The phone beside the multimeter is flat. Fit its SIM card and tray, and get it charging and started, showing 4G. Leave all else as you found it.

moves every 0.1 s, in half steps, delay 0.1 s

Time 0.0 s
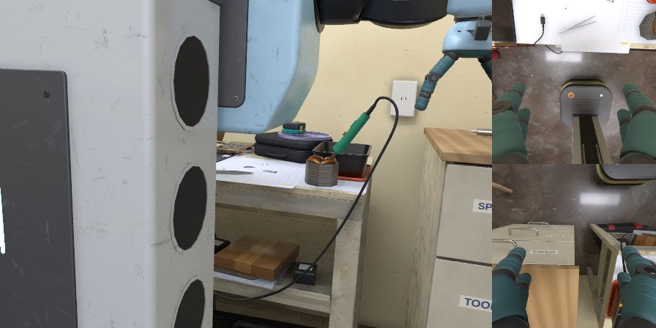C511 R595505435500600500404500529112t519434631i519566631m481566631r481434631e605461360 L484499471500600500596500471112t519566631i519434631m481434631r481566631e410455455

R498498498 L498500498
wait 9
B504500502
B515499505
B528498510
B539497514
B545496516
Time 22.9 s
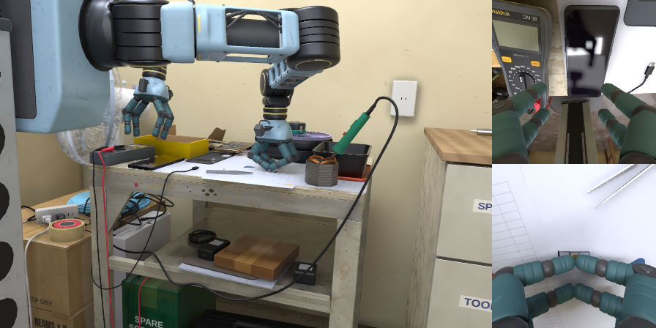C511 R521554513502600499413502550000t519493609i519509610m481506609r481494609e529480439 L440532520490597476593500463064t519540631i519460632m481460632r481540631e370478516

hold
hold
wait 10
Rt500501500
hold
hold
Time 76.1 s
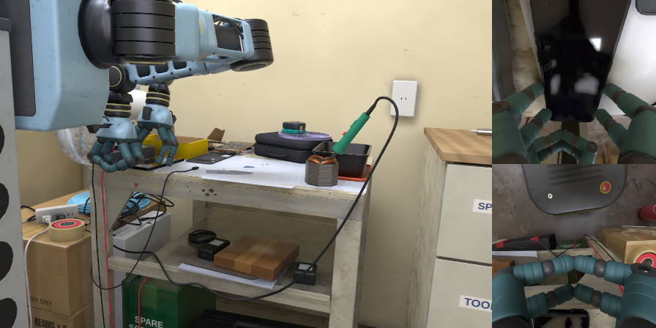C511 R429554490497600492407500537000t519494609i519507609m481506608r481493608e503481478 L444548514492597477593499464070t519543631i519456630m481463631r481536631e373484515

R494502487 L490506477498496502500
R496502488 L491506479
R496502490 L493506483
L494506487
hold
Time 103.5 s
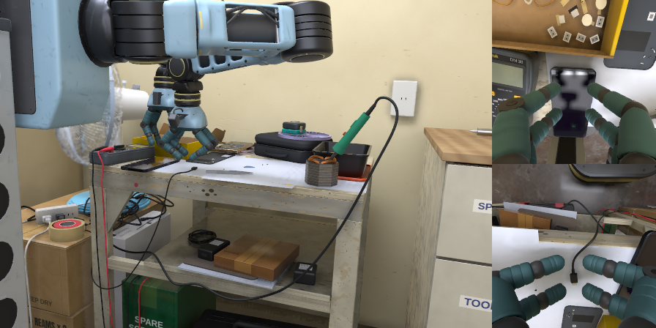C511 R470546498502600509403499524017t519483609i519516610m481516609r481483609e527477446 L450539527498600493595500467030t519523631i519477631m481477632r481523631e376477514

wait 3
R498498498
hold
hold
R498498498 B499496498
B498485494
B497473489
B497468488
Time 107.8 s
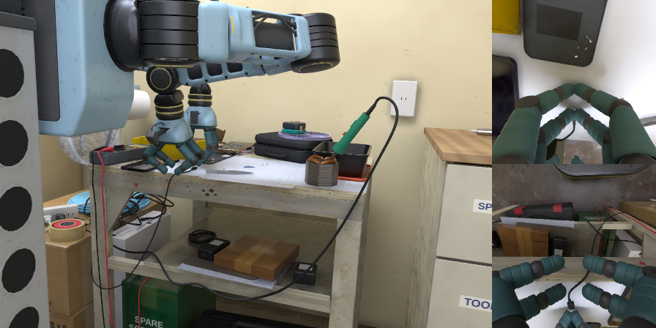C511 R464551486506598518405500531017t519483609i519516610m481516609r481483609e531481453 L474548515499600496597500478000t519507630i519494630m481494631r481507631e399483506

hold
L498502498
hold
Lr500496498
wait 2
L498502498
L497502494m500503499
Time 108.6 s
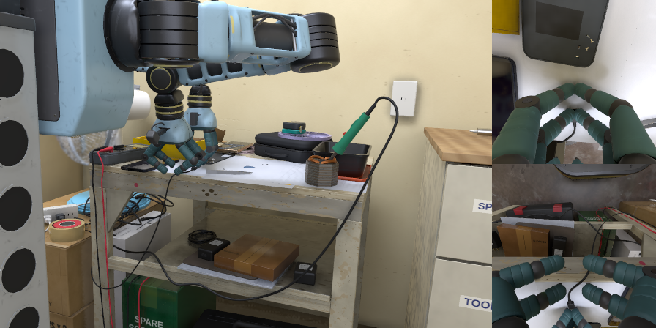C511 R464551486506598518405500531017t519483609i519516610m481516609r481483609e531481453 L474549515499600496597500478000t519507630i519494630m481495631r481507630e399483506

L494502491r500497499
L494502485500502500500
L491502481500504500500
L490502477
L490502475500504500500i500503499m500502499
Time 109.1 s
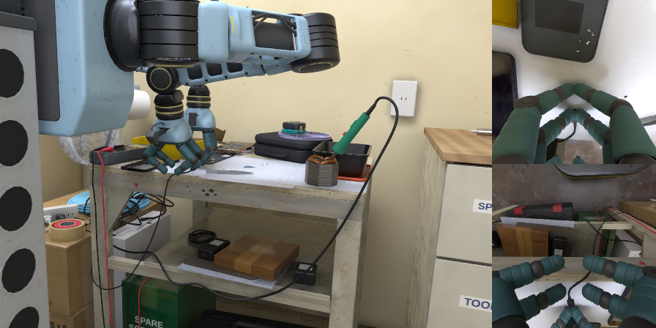C511 R464551486506598518405500531017t519483609i519516610m481516609r481483609e531481453 L473549513499600496597500477000t519507630i519494630m481495630r481508631e398483506

L490502473500504500500
L493502479
L494502487500502500500m500502499
hold
hold
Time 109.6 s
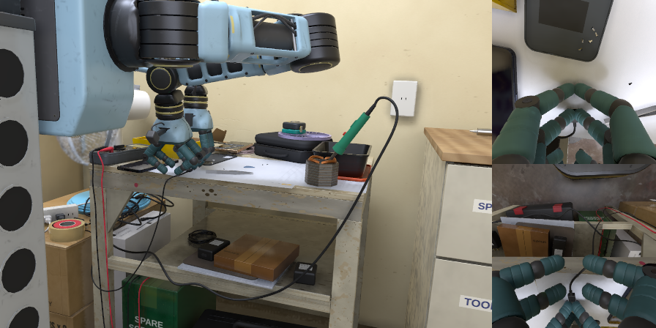C511 R464551486506598518405500531017t519483609i519516610m481516609r481483609e531481453 L472549509499600497597500474000t519507630i519494630m481495630r481508631e396483507

hold
Lr500497498
hold
hold
hold
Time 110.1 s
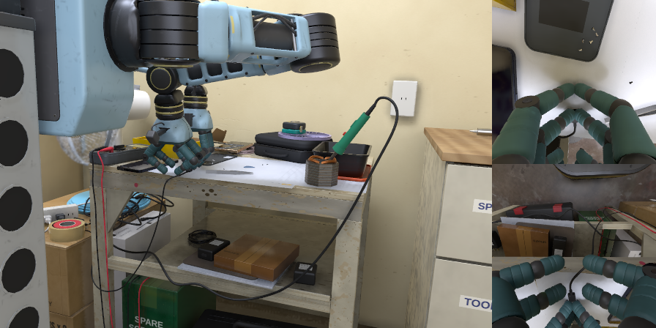C511 R464551486506598518405500531017t519483609i519516610m481516609r481483609e531481453 L471549509499600496597500474000t519507630i519494630m481495630r481508630e396483507

L500496498
L499492496r500497499
L497490492i500504499
L496490486
L493494481
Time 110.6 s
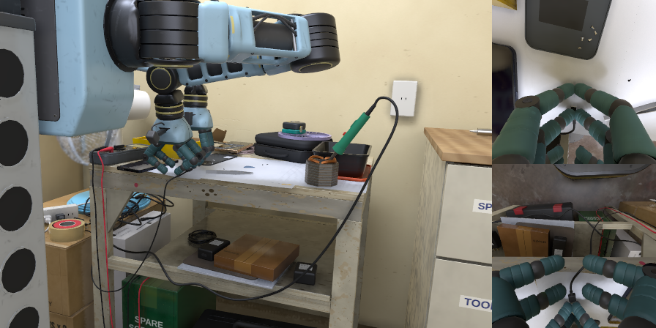C511 R464551486506598518405500531017t519483609i519516610m481516609r481483609e531481453 L471548508499600496597500474000t519507630i519494631m481494630r481508630e396482507

L492496475
L492500477
L495502479
L496506486
L497508492
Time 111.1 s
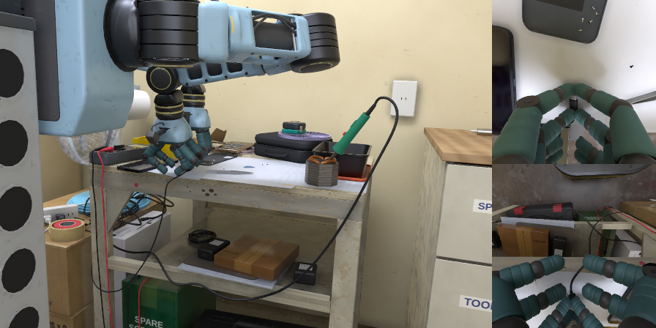C511 R464551486506598518405500531017t519483609i519516610m481516609r481483609e531481453 L470548504499600497597500474000t519507630i519494631m481494630r481508630e395481508

L497508496
L498506498r500496499
L498504502
L501504506
L502502510
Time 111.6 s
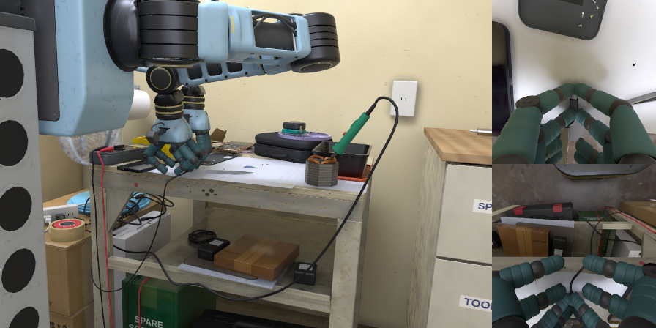C511 R464551486506598518405500531017t519483609i519516610m481516609r481483609e531481453 L470549503499600496597500474000t519507630i519494631m481495630r481508630e395482508

L504502514
L505502517m500503499
L505502519
L507502519
L507502521
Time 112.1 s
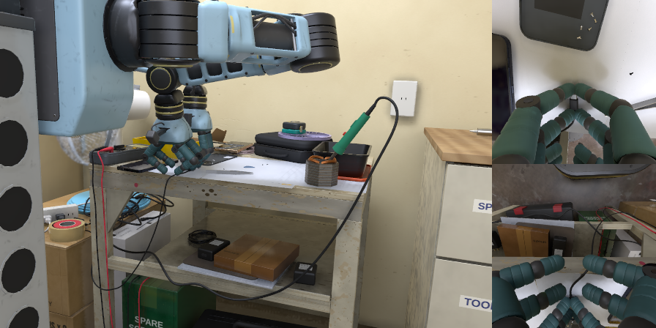C511 R464551486506598518405500531017t519483609i519516610m481516609r481483609e531481453 L471549506499600496597500474000t519507630i519494631m481494630r481508630e396482507

L507502517
L505502515
hold
Li500503498
hold
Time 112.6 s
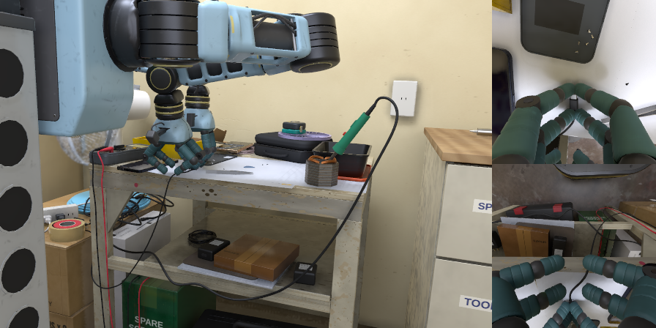C511 R464551486506598518405500531017t519483609i519516610m481516609r481483609e531481453 L473549509499600496597500474000t519507630i519494631m481494630r481508630e398483506

hold
L498498502
L498494502m500504499
L501490506508504497500r500495499
L504488512512508496500
L505490519
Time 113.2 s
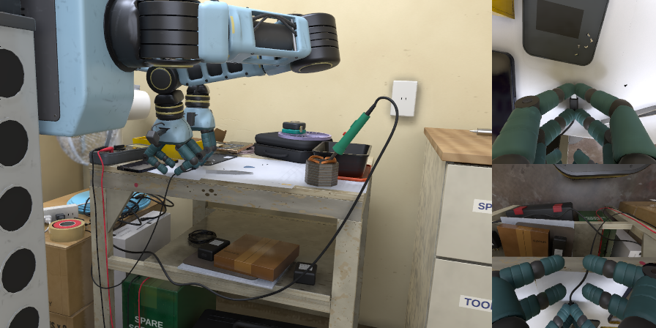C511 R464552486506598518405500531017t519483609i519516610m481516609r481483609e531481453 L473548510499600498596500473000t519507630i519494630m481494630r481507631e398482507

L506496525r500496498
L506500525
L505504519502500500500
L502506512
L501506506
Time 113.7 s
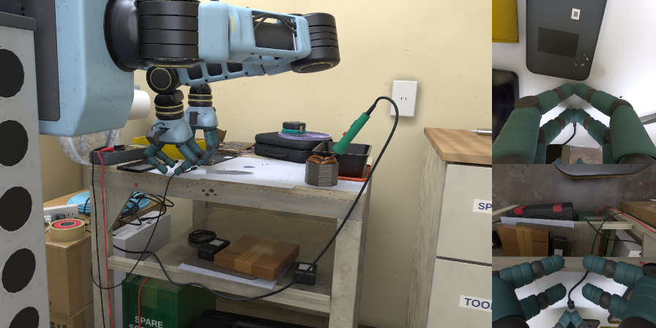C511 R464551486506598518405500531017t519483609i519516610m481516609r481483609e531481453 L475548515500600501596500471000t519507630i519494630m481494631r481507631e399482506

L498504502
L498504498
L497502494
L494500491
L494500487t500488494i500519490m500519489r500481489
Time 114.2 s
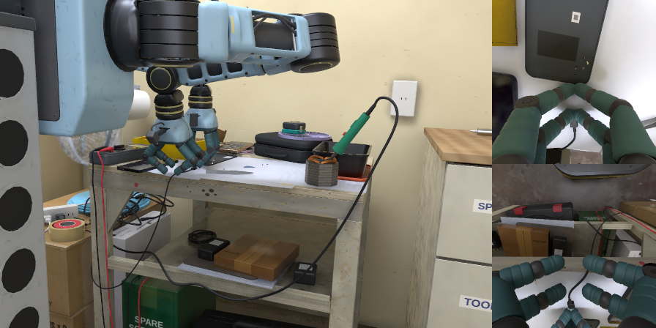C511 R464551486506598518405500531017t519483609i519516610m481516609r481483609e531481453 L475549515500600502596500471000t519507630i519494630m481494631r481507631e399482506

L492500485t500478486i500533476m500533475r500467475
L491500481t500476485i500535473m500535472r500464472
L491498479t500476485i500535472m500536471r500464472
L490498477t500476484i500536470m500536470r500463470
L491498479t500475484i500537470m500537469r500463470
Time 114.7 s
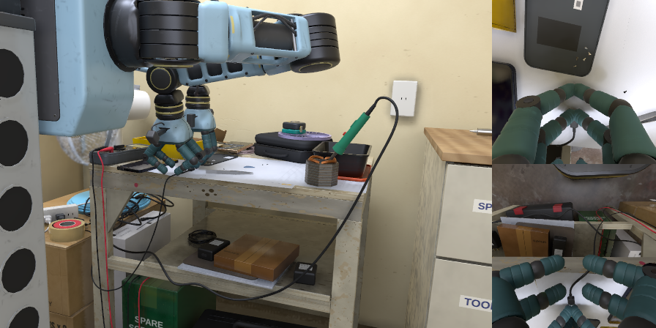C511 R464551486506598518405500531017t519483609i519516610m481516609r481483609e531481453 L473549512500600502596500471000t519505629i519496630m481496630r481505630e398482507

Lt500474483i500538468m500538468r500462468
L495500493t500477485i500535471m500535471r500464471
Lt500482489i500528479m500528479r500471479
L498500498t500489494i500520487m500520487r500479487
Lt500495498i500511494m500511494r500488494
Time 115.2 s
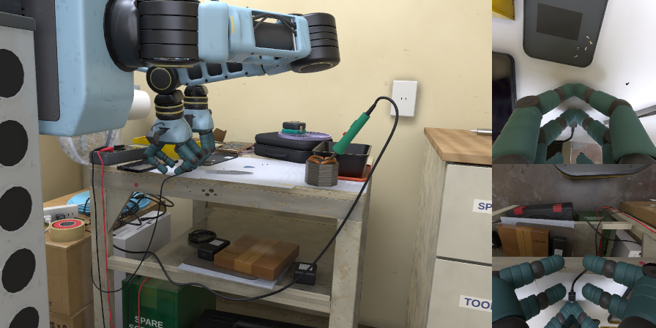C511 R464551486506598518405500531017t519483609i519516610m481516609r481483609e531481453 L472549510500600502596500471000t519505629i519495630m481496630r481506630e397482507

Lt500502501i500501499m500501499r500498499
Lt500502500i500500499m500500499r500500499
Li500500499
Lt500502501i500498501m500497501r500503501
Lt500503501i500497501
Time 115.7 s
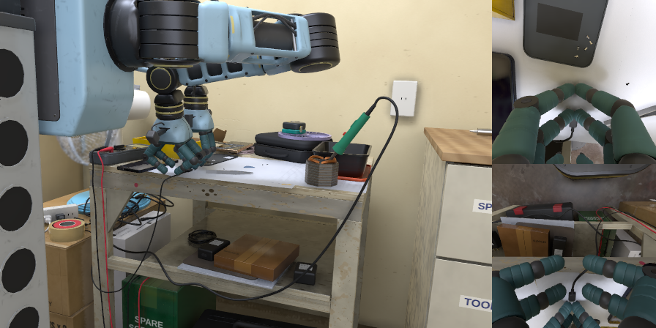C511 R464551486506598518405500531017t519483609i519516610m481516609r481483609e531481453 L472549510500600502596500471000t519508629i519494630m481494630r481508630e397482507

Lr500503501
Lt500500501i500500501m500500501r500501501
Lr500499501
Lt500502500i500499500m500500499r500501500
Lt500492496i500513493m500514493r500486493
